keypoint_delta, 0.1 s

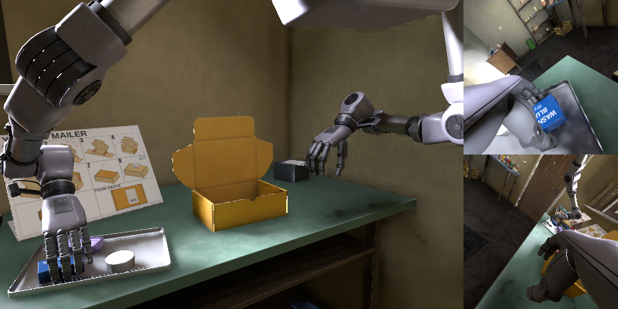R 273 202 844, -12 99 -7, -85 -14 -51, 62, tips 15 8 124, 24 85 125, 5 85 125, -14 85 121, -36 86 110. L -359 317 572, 1 100 0, -53 1 85, 74, tips 15 -3 124, 25 -91 126, 5 -91 125, -15 -91 122, -37 -91 108. Base. Camera 1109, 0 17 99, 100 3 0

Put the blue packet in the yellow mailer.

R500500500504501502496499498t500500500i500500500m500500500r500500500l500500500 L500501500497500504501500496t500500500i500500500m500500500r500500500l500500500 B500500500
